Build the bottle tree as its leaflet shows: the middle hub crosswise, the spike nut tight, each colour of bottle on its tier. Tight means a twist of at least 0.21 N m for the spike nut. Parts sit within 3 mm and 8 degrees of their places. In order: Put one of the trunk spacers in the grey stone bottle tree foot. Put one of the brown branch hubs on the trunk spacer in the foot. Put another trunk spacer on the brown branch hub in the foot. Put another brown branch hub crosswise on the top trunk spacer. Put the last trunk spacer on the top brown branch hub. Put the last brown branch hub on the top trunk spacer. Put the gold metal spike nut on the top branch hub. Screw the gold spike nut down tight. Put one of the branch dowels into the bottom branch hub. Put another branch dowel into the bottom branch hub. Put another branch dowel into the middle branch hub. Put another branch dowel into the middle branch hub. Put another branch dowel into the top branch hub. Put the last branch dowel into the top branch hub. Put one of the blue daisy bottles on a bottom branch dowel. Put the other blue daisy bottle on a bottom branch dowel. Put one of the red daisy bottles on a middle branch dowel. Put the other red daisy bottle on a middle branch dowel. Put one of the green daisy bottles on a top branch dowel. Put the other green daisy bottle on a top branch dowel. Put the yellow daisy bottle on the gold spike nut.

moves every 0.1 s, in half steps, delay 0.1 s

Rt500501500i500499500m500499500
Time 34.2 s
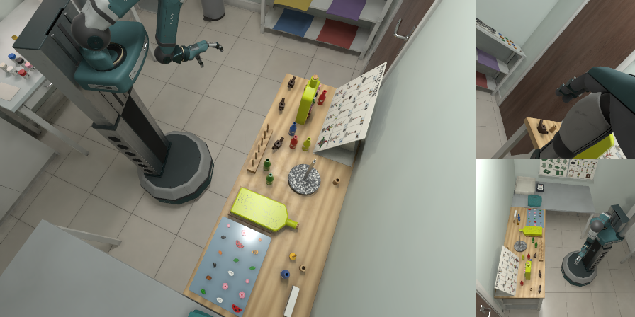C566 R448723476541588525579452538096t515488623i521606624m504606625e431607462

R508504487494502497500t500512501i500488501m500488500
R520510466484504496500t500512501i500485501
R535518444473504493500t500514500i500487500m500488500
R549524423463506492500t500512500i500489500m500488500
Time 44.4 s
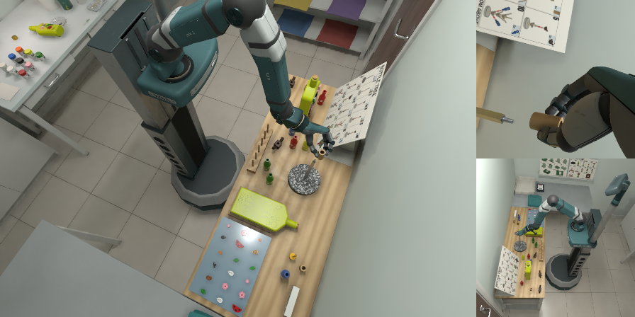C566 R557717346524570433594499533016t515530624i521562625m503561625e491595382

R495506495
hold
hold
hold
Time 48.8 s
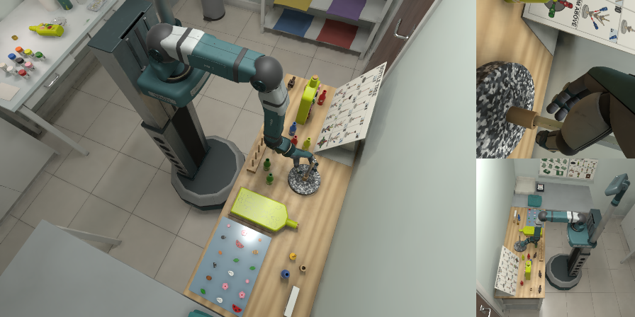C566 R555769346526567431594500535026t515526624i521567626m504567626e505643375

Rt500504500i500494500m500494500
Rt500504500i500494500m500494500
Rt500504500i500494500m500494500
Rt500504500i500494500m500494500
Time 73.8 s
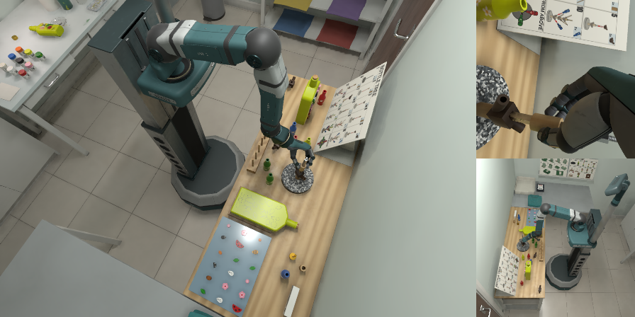C566 R547753348517576437596502528016t515530624i521561625m504562625e501621375

R500540502t501510497i499495498
R500524502t500508498i500496499m500496499
Ri500496499
hold
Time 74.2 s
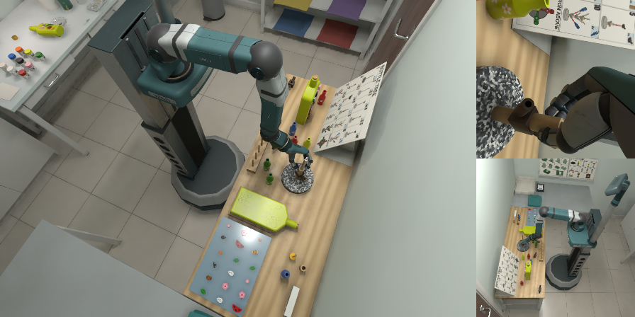C566 R547761348517576437596502528017t515530624i521561625m504562625e503630374

R500500500
hold
R500500500t500504499i500498499m500498499
Rt500501500i501500500m501500500
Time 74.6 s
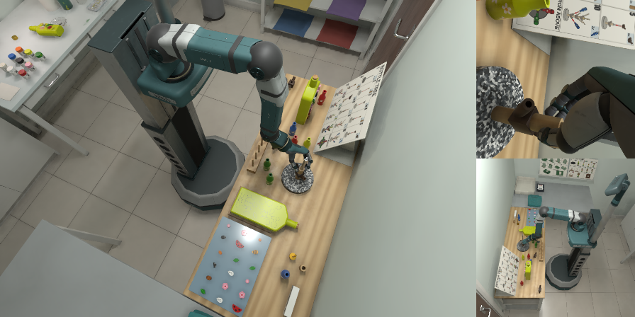C566 R547761348517576437596502528017t515530624i521561625m504562625e503630374

R496492514500498500500t500498500i500502500m500502500
R490482533500494500500t500496500i500504500m500504500
R485480559504494496500t500489500i500512500m500510499
R480484582512498487500t500482500i500520500m500519500
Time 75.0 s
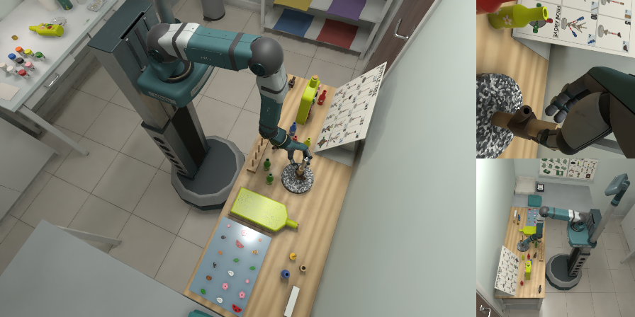C566 R546758353519576438595501531023t515526624i521564625m504565625e504628376

R476494598518500480500t500486500
R475504610523500477500
R474510618529500473500
R474512622531498473500
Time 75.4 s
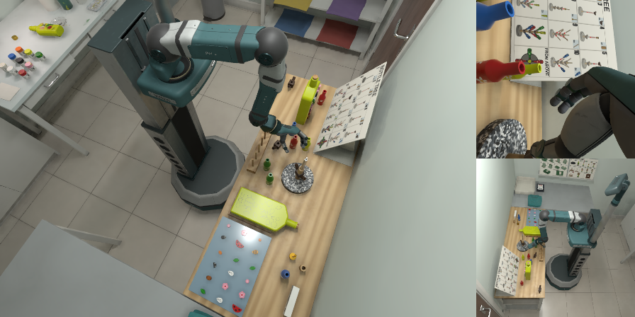C566 R541758375531580449594483530057t515511624i521582625m504582625e508629386

R474512622533496476500
R472514622537494476500
R474514622539492478500
R478514620540488483500
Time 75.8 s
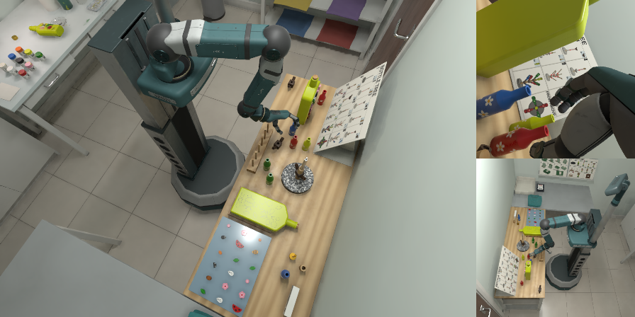C566 R536760401547584472588460525058t515510624i521583625m504583625e512640401

R486514621542488489500
R492516620545488495500
R502518619548490506500
R512520620547492516500
